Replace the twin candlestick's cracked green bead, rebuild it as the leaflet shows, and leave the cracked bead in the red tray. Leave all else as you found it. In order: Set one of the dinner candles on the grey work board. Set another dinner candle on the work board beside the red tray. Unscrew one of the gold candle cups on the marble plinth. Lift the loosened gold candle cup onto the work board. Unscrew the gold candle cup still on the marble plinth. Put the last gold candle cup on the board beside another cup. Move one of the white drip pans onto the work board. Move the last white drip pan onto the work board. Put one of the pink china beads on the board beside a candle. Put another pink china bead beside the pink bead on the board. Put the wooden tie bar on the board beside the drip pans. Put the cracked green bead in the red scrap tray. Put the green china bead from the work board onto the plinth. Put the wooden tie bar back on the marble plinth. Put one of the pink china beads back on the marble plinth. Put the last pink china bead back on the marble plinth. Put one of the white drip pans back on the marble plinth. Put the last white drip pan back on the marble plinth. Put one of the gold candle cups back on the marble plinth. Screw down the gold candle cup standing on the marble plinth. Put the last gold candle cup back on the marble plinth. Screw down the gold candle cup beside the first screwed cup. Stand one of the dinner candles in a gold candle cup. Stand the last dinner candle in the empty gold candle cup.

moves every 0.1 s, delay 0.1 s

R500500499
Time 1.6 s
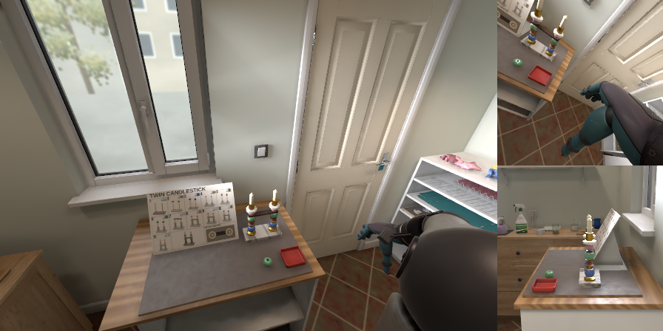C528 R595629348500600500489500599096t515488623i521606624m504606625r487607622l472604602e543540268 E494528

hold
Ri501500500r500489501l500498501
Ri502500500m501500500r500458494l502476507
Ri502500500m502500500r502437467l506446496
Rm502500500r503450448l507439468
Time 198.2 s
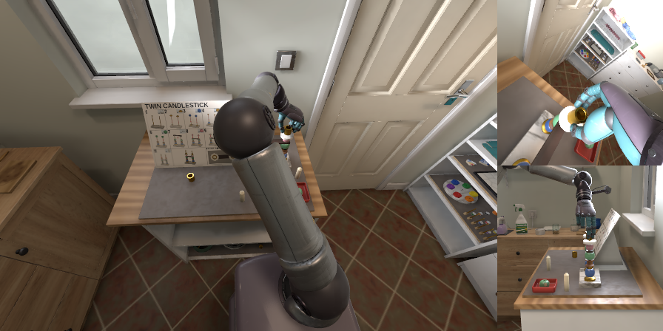C552 R540632398499600499596501526032t514523624i524570625m506571625r490543556l478541551e499551306 E496552

R500499499501439500500l501499505
R500499499502446500500r500500504
R500498499502451500500r500500502l500500503
R501497499502455500500r500500502
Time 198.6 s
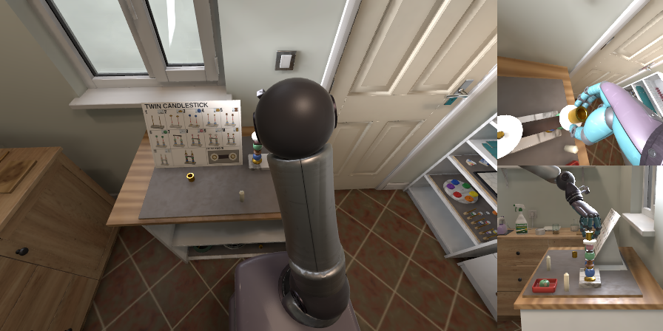C552 R540632398499600498553502585035t514522624i524572625m506572625r490541563l479539557e516539296 E496552

R501497499501458500500l500500502
R501497499501459500500r500499501
R501497500501457500500r500499501
R501497500501455501500
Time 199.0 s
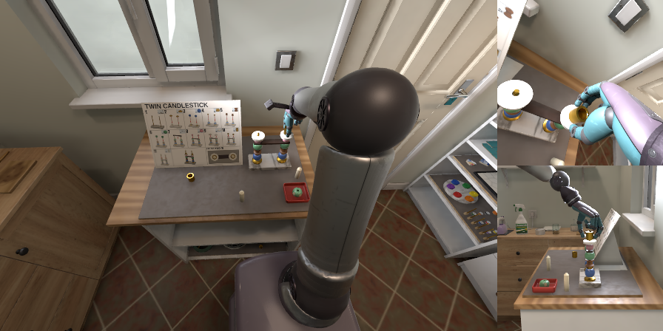C552 R540632398500600499504501600035t514522624i524572625m506572625r490541565l478539559e536536294 E496552

R501497500501452501500
R501497500501446502500
R501497500501438502500
R501497500501433502500
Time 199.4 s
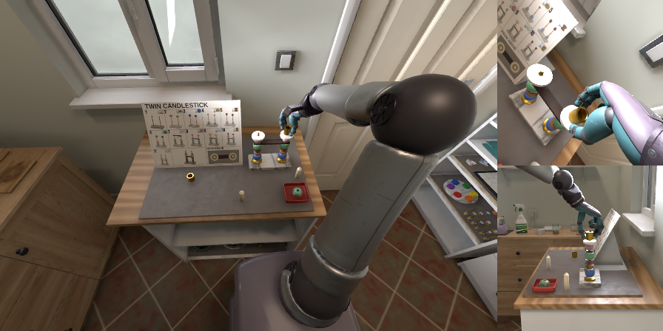C552 R540632398501600499450502587035t514522624i524572625m506572625r490540566l478539559e555540298 E496552

R501497500501430502500t501503500i500498500m500497500
R501498499500429501500t501504500i500491500m500495500
R502499499500430501500
R502500498500435501500t500498500i500496500m500495500
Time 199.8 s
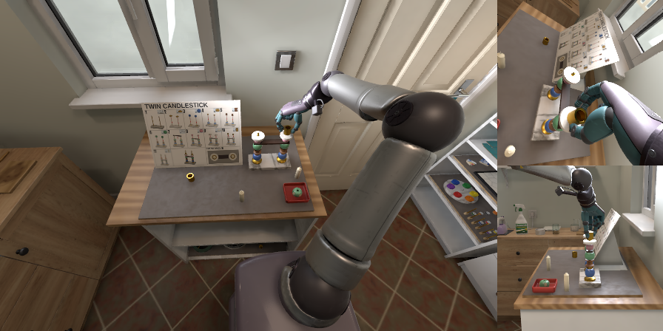C552 R539632398501600500403501524030t515523624i524569625m506569625r490540566l478539559e569554311 E496552

R502500498499444501500t499500500i500501500m500499500
R501500498499473500500t500508499i499497499m500498499r500500499l501500499
R501499498499508500500t501515497i499493498m500495498r500500497l501500497
R501499498499539500500t501516496i499492498m500494498
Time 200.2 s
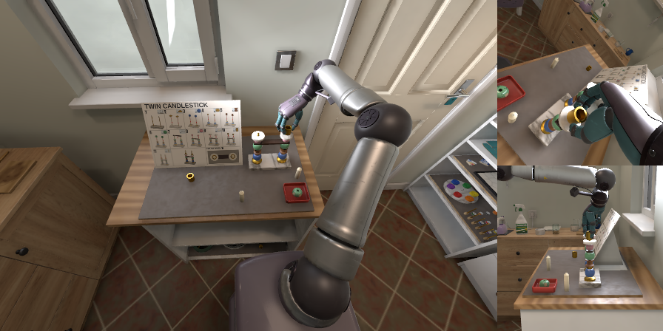C552 R539632398500600501408500461026t515525624i524566625m506566625r490540566l479539559e569568325 E496552

R501499498500558500500t501510498i499494499m500496499r500500497l501500497
R500499498500566500500t503513497i499492498m500494498r500500497l501500498
R500499498500570500500t504515497i499491498m500493498l500500498
R500499498500571500500t504517495i499490497m500492497r500500497l500500498
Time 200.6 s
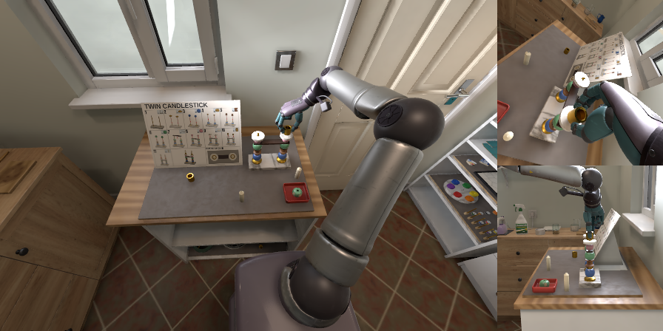C552 R539632398501600500401501515023t513526624i524565625m506565625r490540562l479539555e571556313 E496552

R501499498500571500500t505518495l500500498
R500500498501565500500r500501497l500501498
R500500498501558500500l500501498
R500500498501552500500
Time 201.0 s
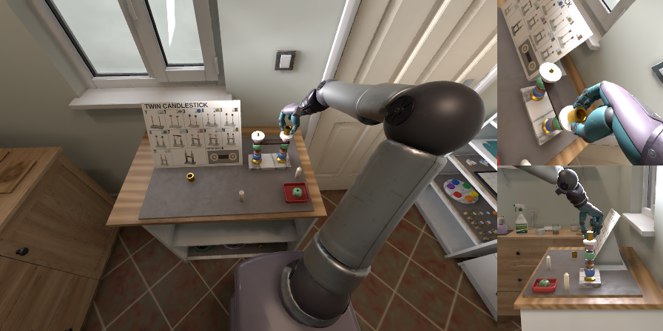C552 R540632398501600499444501583022t513527624i525564625m507564625r490540559l479540553e558541298 E496552

R500500498501547500500r499501499l500501499
R499500498501543500500
R499500498500541500500
R499500498500541500500t505517495m499493497r500501499l500501499
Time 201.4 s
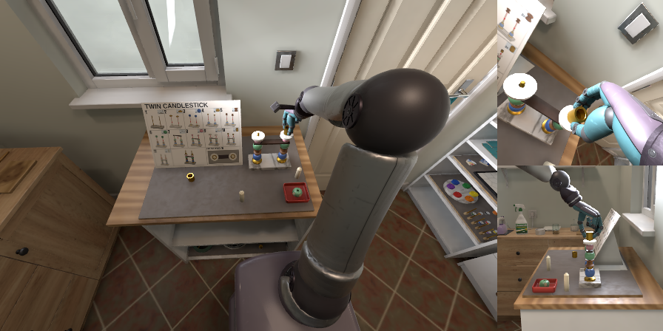C552 R540632398500600499498501600022t514527624i525564625m507564625r490541557l478541551e539536294 E496552

R499500498500544500500
R499499499500546499500
R499499499500550499500
R499499500500558498500
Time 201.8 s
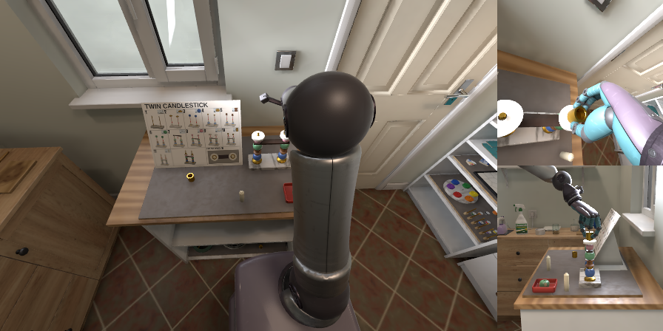C552 R540632398498600499547501588022t515527624i525565625m506564624r490542556l478542551e520538295 E496552

R499499500500565498500
R499499500500569498500
R499499500500570499500
R500499500500570499500
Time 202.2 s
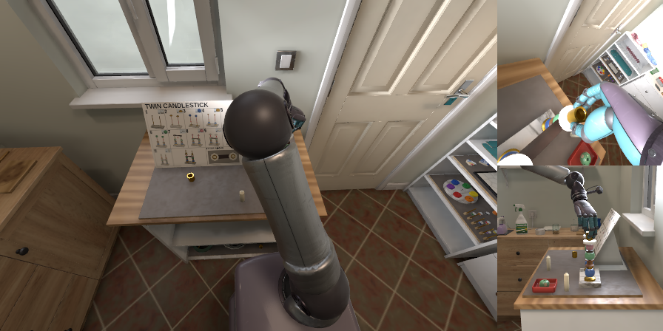C552 R540632398499600500594501535022t515527624i525565625m506564624r490542556l478542551e502549304 E496552

R500499500500567499500
R500499500499561500500
R500499499499548500500
R500499499499529500500t506517495i497489497m500494498r500501500
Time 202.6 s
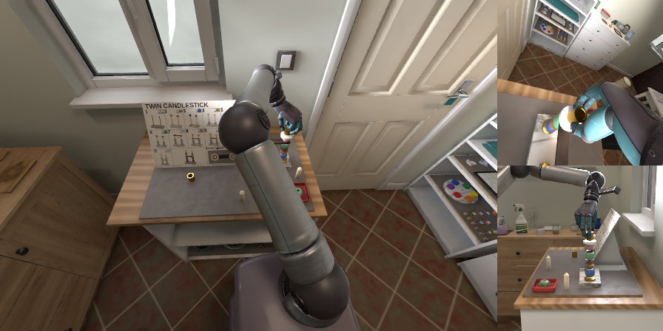C552 R540632398500600501591500458022t514527624i525565625m506564624r490542556l478542551e499565321 E496552

hold
hold
hold
hold
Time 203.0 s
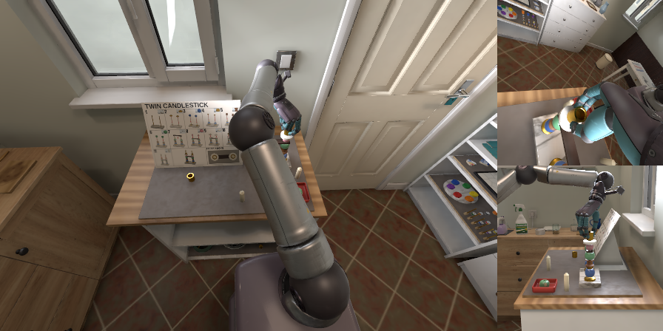C552 R540632398500600500577500437023t516527624i523565625m506564624r490543556l478542551e501571326 E496552

R502499500500484500500t502509498i499493498m500497499
R502499501500466500500t500501500i500499500m500499500
R502499500501448500500t500498500i500502500m500502500
R501499500500438500500t500497500i500504500m500504500
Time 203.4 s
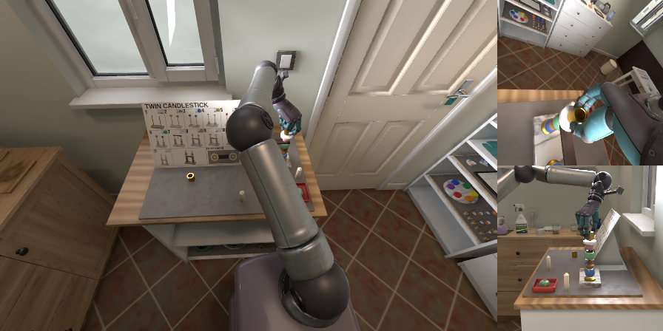C552 R540632398500600500586500449024t516526624i523566625m505564625r490543556l478542551e500568323 E496552

R501499499500432500500t500496500i500505500m500504500
R500499499500430500500m500503500
R500500498501429500500
R499500498501430500500t499500500i500501500m500502500r500499502l500499503
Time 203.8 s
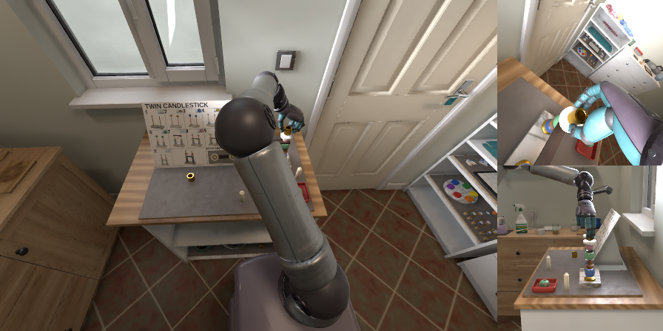C552 R541632398499600499597501522033t516522624i523571626m505569625r490543556l478542551e500552307 E496552

R499500498501437500500r500498506
R499499499501445500500m501502500r500499505l501498506
R500498499501451500500r500499503l500499504
R501498499502454500500r500500502l500500503
